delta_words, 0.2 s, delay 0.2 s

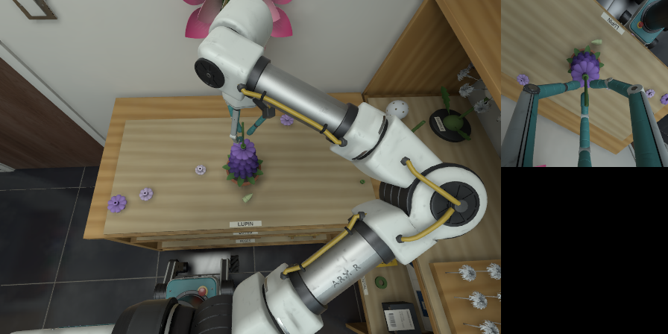R -8 535 338, 0 100 0, -99 0 -15, 17, tips 0 -15 199, 15 8 199, -11 7 199. Base. Camera 1587, 2 91 40, 100 -2 0

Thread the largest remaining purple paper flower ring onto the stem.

R left 1 up 92 tipaway 0 open 9t500496500i503502500m494503500 B500500500
